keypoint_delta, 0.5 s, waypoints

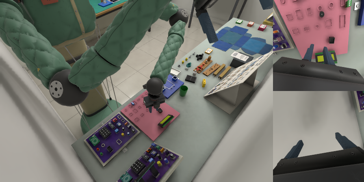R 191 157 305, 28 57 -77, -33 81 48, 110. L 57 773 507, 0 100 0, 95 0 32, 32. Camera 1649, -5 76 65, 100 6 0

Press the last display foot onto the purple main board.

R500500500 L544537536497500511507500490
